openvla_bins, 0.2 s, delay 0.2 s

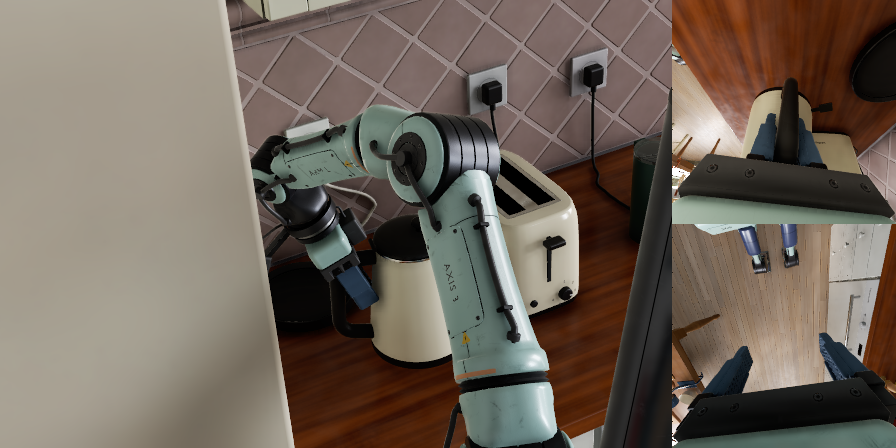R 548 107 974, 9 83 55, -48 -44 75, 94. L 35 87 1480, 47 69 55, -21 -52 83, 25. Camera 1773, -9 -83 -55

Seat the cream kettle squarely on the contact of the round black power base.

128 128 128 128 128 128 255 126 127 130 127 118 122 0
